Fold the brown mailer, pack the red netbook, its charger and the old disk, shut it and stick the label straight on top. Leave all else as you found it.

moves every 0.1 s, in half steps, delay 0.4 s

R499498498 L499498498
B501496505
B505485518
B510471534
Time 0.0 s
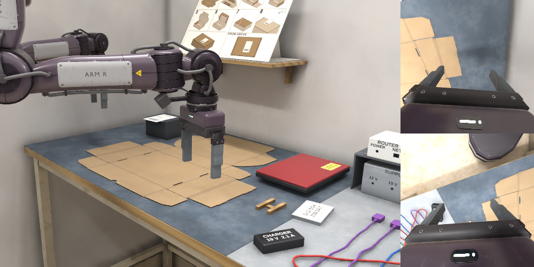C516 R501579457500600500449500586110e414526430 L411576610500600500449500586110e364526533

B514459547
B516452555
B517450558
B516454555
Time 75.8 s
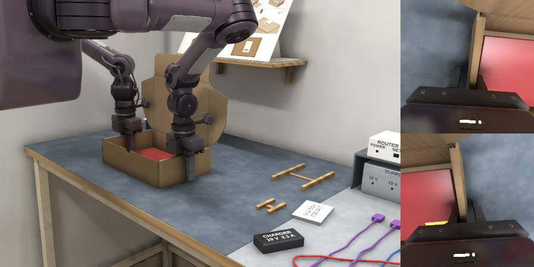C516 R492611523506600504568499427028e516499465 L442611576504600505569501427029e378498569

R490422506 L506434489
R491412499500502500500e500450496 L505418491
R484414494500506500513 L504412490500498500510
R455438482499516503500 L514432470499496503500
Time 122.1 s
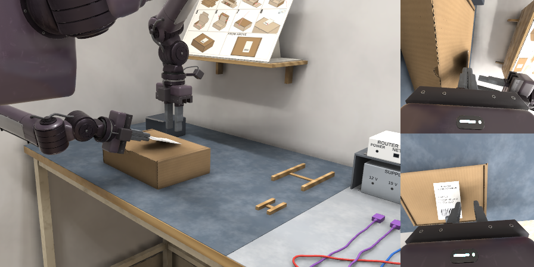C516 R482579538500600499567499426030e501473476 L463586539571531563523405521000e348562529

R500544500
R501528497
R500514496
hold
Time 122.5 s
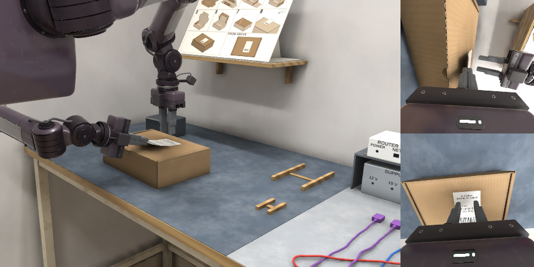C516 R477588551500600500568500426030e491482487 L462588538571531563523405521000e348562528

hold
L498500496500500500513
hold
hold
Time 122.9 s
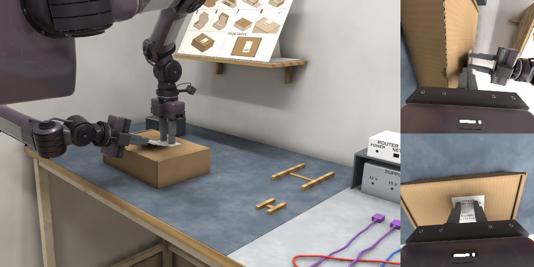C516 R477592552500600500567500426030e490484488 L462588538571531563523405520000e348562528

hold
hold
hold
L492498492
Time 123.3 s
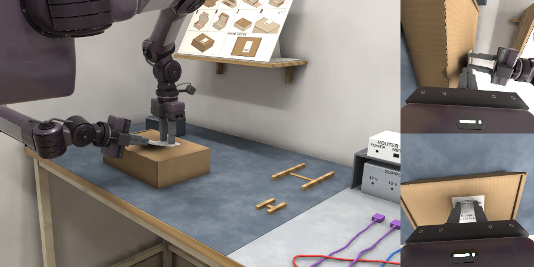C516 R477592552500600500567500426030e490485488 L462588538571531563523405520005e348562528

L479496481e478502479
L468494470500500500504e463504463
L464494465e461502460
R494500492 L462488466500500500517e456500458
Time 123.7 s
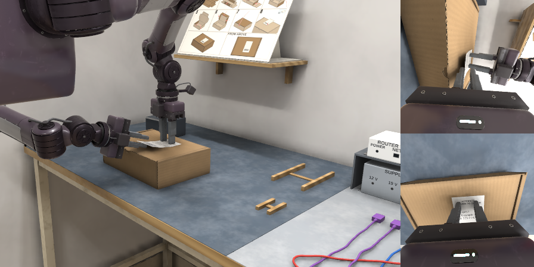C516 R477592552500600500567500426030e490485488 L462588538571531563523405521013e348562528

R487484486 L456480467e448494454
R477476475 L449466482500500500521e443482474
R467484468 L442452511
R468506470 L439446534502500499516
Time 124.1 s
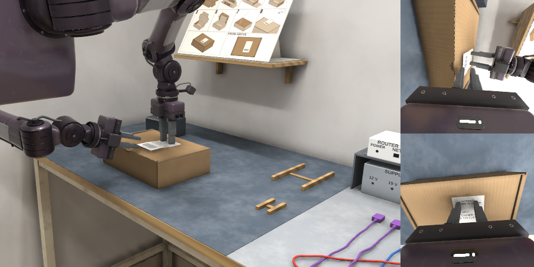C516 R477592552500600500567500426030e490484487 L455587531571531563523405521016e339562519

R482524484 L439442545
R493524494 L455454536
R498512496 L480478515
R498500494
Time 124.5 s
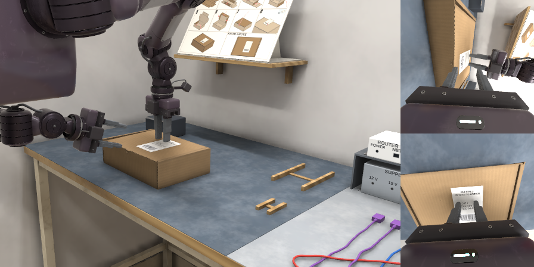C516 R471590546500600500568500426030e493482485 L443579531571531563523405521051e326555520

R494486490 L501500497
R484478483
R474478474
R471492473
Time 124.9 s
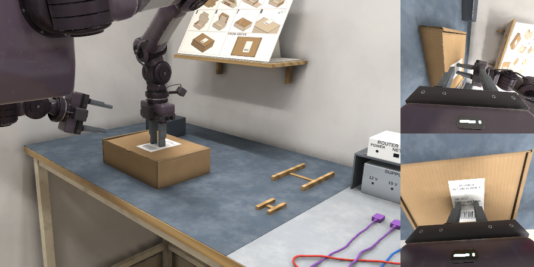C516 R470593545500600500567500426030e493483486 L435571537571531563523405521060e320548525

R477506477
R485516485
R492522490
R498520494
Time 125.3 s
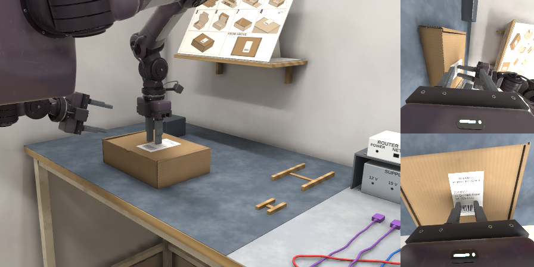C516 R466589541500600500568500426030e495481484 L435571537571531563523405521060e320548525

hold
hold
hold
hold
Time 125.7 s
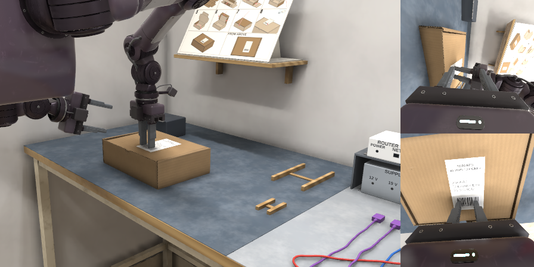C516 R463593539500600500567500426030e495483484 L435571537571531563523405521060e320548525

hold
hold
L502500499
hold
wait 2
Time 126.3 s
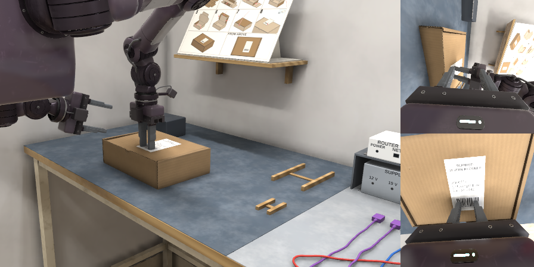C516 R463593539500600500567500426030e494483484 L435571537571531563523405521060e320548525

R498478494
R497450488500500500505
R503436471 L498498496
R508440447500500500513
R515448427
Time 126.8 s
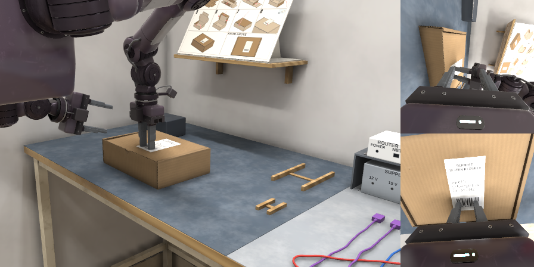C516 R463593539500600500567500426030e495482484 L435571537571531563523405521060e320548525

R520452413498500501521
R523454410
R522454413500500500508
R519458421
